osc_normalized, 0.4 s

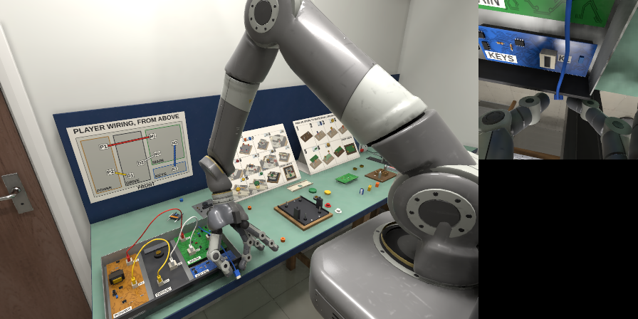R 391 189 867, -43 8 -90, 9 -99 -13, 24, tips 0 -25 176, 30 118 163, 0 22 178, -30 124 157. Base. Camera -64 403 1380, 82 -44 -37, -49 -87 -5

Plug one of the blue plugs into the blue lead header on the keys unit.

[-0.014, 0.001, -0.058, 0.000, 0.000, 0.000, 0.69, 0.000, 0.000, 0.000, 0.000, 0.016, -0.011, 0.000, 0.000, 0.000, 0.000, 0.000, 0.000, 0.000, 0.000, 0.000]
